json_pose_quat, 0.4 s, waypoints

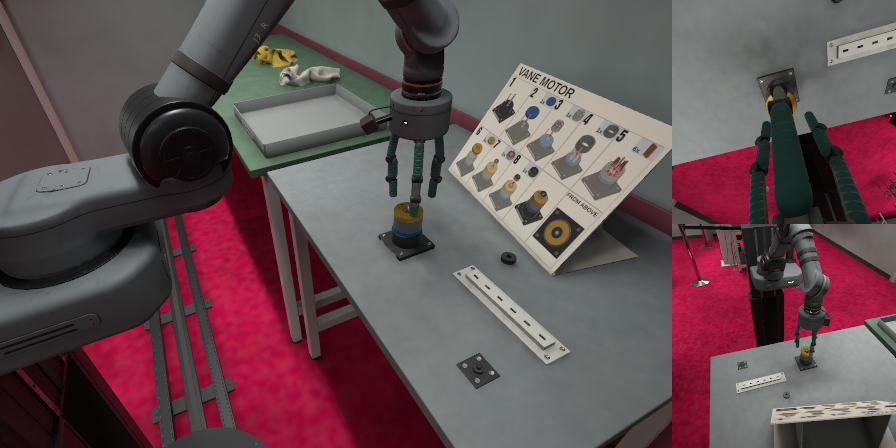R 599 38 119, 1 0 -100, 47 -88 1, 71. Base. Camera 209 -477 535, 32 73 -60, 90 -43 -5
{"arm": {"position": [0.599, 0.038, 0.119], "rotation": [0.003, 0.970, 0.243, 0.002], "gripper": 0.071}, "base": [0.000, 0.000, 0.000]}

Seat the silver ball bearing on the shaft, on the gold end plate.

{"arm": {"position": [0.595, 0.043, 0.091], "rotation": [0.001, 0.971, 0.240, 0.000]}}
